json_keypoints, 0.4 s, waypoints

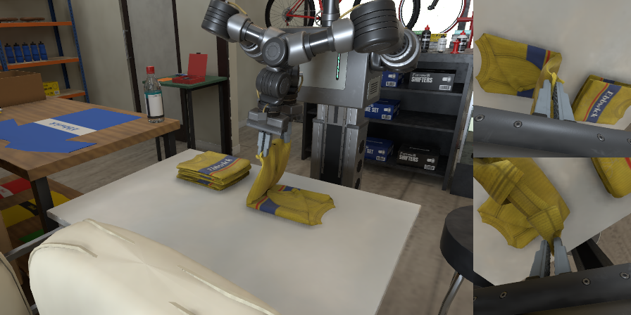R 371 14 195, 0 0 -100, -37 -93 1, 8. L 511 23 195, 1 -15 -99, 14 -98 15, 7. Base. Camera 1305 570 560, -72 -59 -37, -62 78 -3
{"right": {"points": [371.7, 14.3, 315.2, 376.3, 26.9, 195.1, 366.0, 0.7, 195.2]}, "left": {"points": [509.8, 40.6, 313.5, 513.1, 9.9, 196.8, 509.3, 35.9, 192.8]}, "base": [0.0, 0.0, 0.000]}

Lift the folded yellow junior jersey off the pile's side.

{"right": {"points": [368.8, 118.8, 214.6, 373.4, 131.8, 94.6, 363.2, 105.7, 94.6]}, "left": {"points": [507.2, 170.8, 207.3, 511.2, 119.5, 98.2, 507.8, 142.1, 90.1]}}
